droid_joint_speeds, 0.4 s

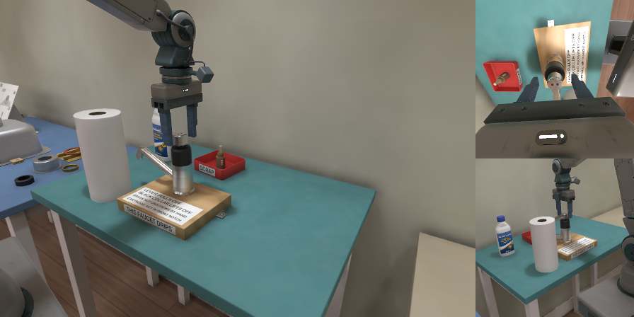R joints -4 9 -1 106 1 65 86, 490 28 176, 0 1 -100, -99 -13 0, 66. Torso joints 434. Camera 100 -495 385, 69 61 -38, 67 -75 1

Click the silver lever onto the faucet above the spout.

[0.00, -0.26, -0.01, -0.14, -0.01, 0.40, -0.01, 0.40, 0.000]
